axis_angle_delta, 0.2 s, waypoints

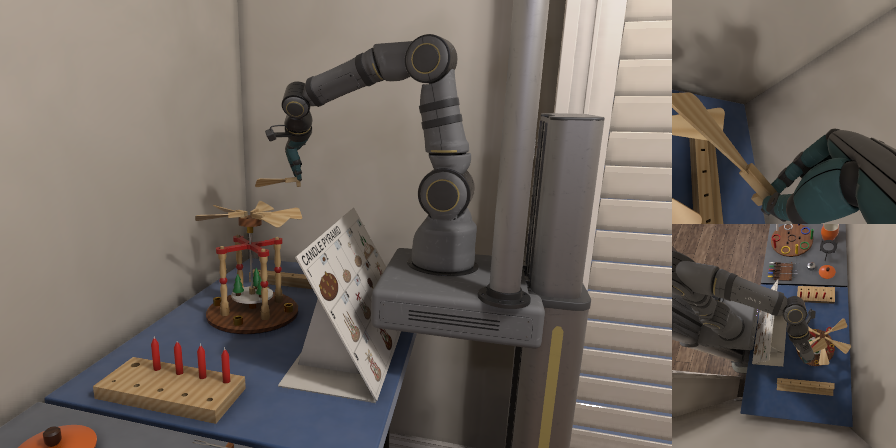R 441 -148 342, -17 -9 -98, 56 -83 -2, 0, tips 13 33 105, 14 49 105, 5 37 53. Base. Camera -5 1032 537, 27 -93 -25, -96 -28 0

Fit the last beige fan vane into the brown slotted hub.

position: 2.0 3.0 0.9; rotation: 0.03 -0.10 0.99 17.1; thumb: 0.2 0.9 -0.3; index: 0.0 -0.8 -0.3; middle: 0.0 0.1 -0.1
base: 0.0 0.0 0.0
